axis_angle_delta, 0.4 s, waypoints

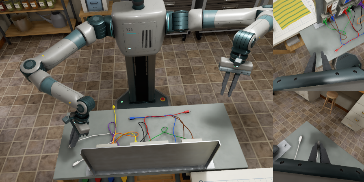R 647 -386 40, 29 -44 -85, -84 -54 -1, 11. L 527 390 227, 29 -11 -95, -34 -94 0, 22. Base. Camera 1130 -25 1002, -64 -1 -77, 4 100 -5

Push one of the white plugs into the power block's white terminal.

right position: -13.6 4.0 0.2; rotation: 0.79 0.49 -0.37 13.5; gripper: 0.0
left position: 0.0 0.0 0.0
base: 0.0 0.0 0.0
